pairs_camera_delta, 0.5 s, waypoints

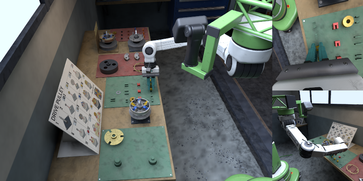R 87 -19 1304, 6 92 39, -100 6 0, 13. Base. Camera 914, -4 -73 -68

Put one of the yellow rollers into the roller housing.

position x=-33 y=-3 z=-134 rotation rx=-0.3 ry=-0.7 rz=+0.9 grip=-6 | base forward=+0 left=+0 turn_left=+0.0
